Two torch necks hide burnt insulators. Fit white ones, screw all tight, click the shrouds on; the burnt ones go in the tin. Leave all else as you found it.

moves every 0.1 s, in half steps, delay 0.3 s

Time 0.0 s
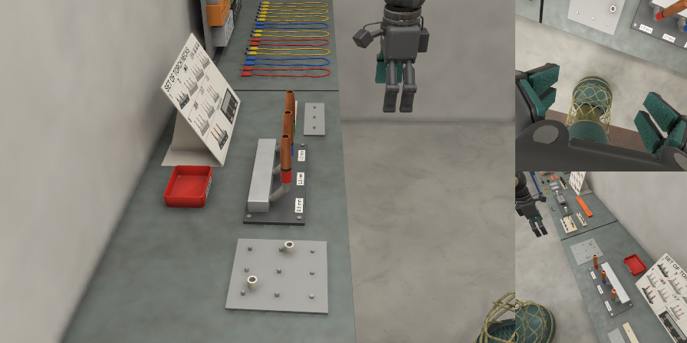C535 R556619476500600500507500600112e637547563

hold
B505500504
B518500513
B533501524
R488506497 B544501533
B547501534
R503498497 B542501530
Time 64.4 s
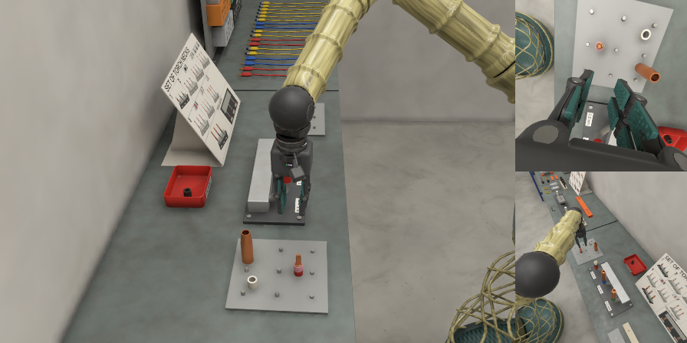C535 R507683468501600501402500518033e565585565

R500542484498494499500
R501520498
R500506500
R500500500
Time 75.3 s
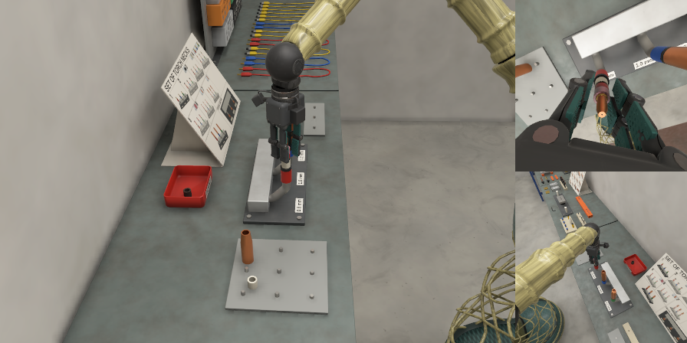C535 R505676520500600500554500584029e589572592

R501500498500390500500
R501500498500388500500e485546533
R501500498502388501500
R500502500502392501500e487542527
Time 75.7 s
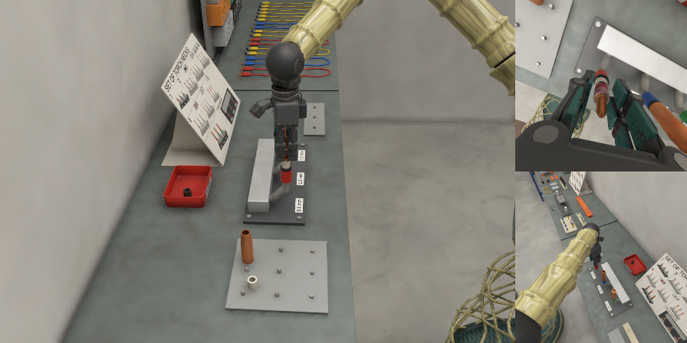C535 R505676520500600500474500597029e586582601

R501500498500392500500
R500500500500394500500e490538522
R502500499500394500500
R502500499500394500500e491536518
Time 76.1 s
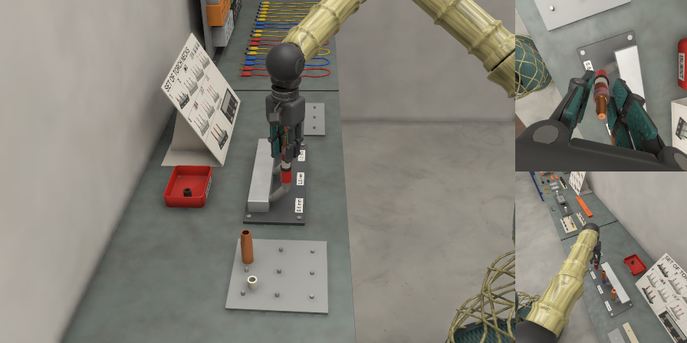C535 R505676519500600500411500546029e583591607

R501498498500394500500
R500500500500394500500e492534516
R500500500501394502500
R500502500501394502500e493530513
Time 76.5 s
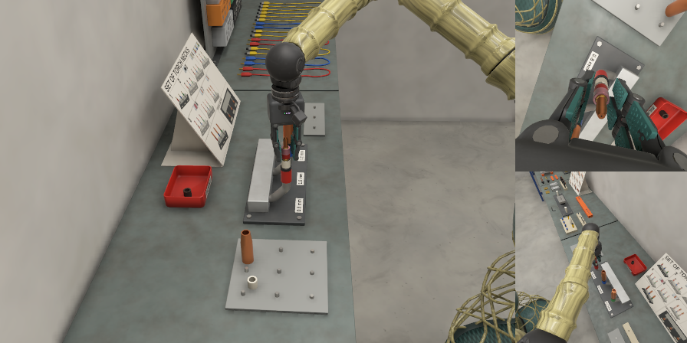C535 R506676519500600500402500479029e581597610

R501500498500394500500
R501500498501394498500e491530510
R500498500502394501500
R502500501502394501500e494526509
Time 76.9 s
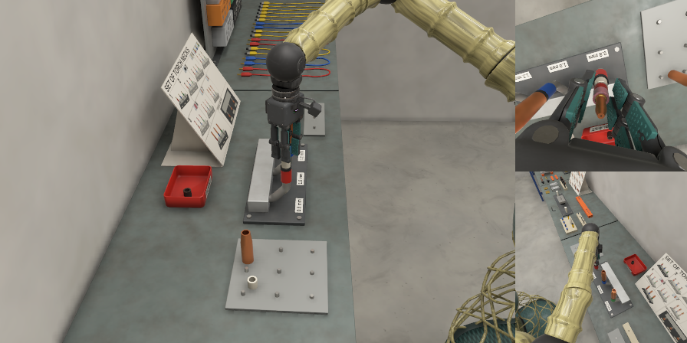C535 R506676520500600500456500410029e579605613

R502498501500394500500
R500500500500410500500
R500500500500450500500
Re498508501
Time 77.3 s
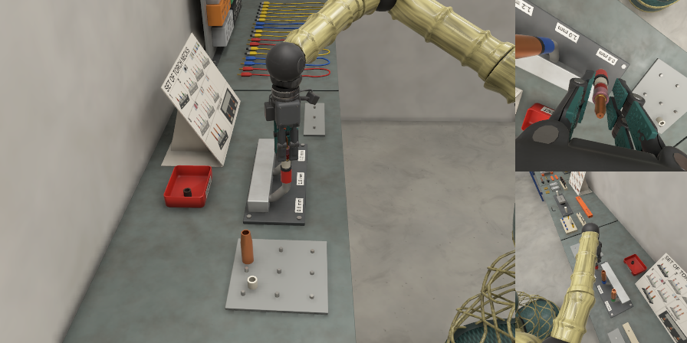C535 R506676520500600500533500405029e578610615

hold
hold
R501498498500522500471
R501498498500548500500
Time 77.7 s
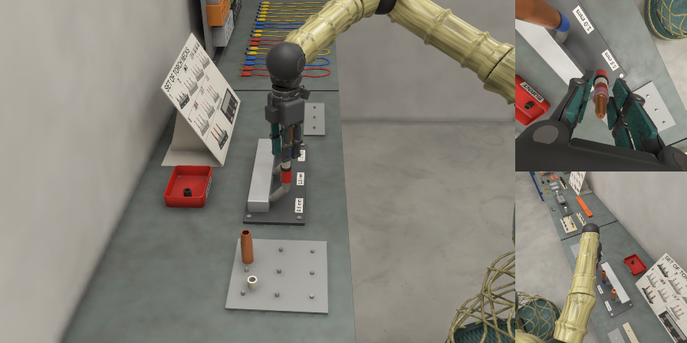C535 R506676520500600500553500415029e578612616

R501500498500574500500e503486497
R501500498500596500500
R501500498500606500500e506478493
R501500498498606499500
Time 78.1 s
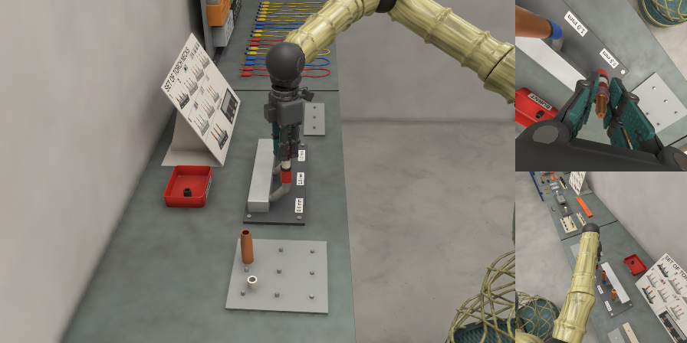C535 R505676520500600500523500403016e578609615

R501500498498606499500e506476491
R501500498500608500500
R501500498500608500500e507474489
R501500498498606499500
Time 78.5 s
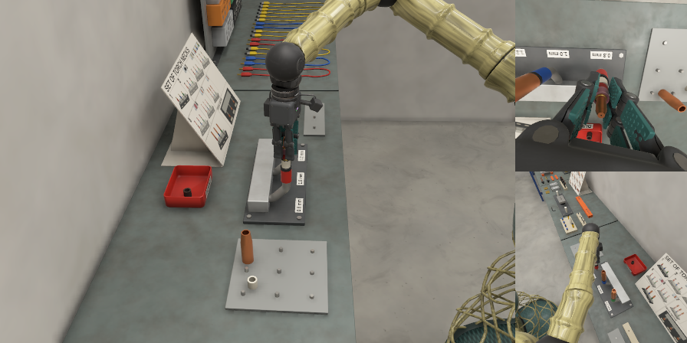C535 R505676520500600500447500415016e579604613

R501500498498606499500e507472487
R501500498500608500500
R501500498500608500500e508470484
R501500498498606499500
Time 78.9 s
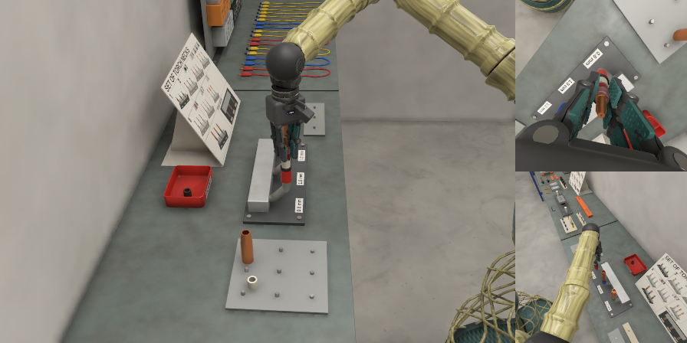C535 R505676520500600500402500478016e581598610

R501500498498606499500e509468482
R501500498500606500500
R501500498500608500500e510464478
R501500498498610499500
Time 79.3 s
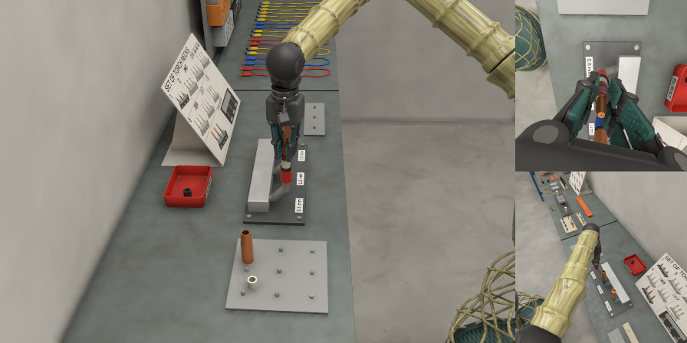C535 R505676520500600500416500555016e583590607

R501500498498610499500e512460470
R501500498500612500500
R501500498500612500500e514456464
R501500498498612499500
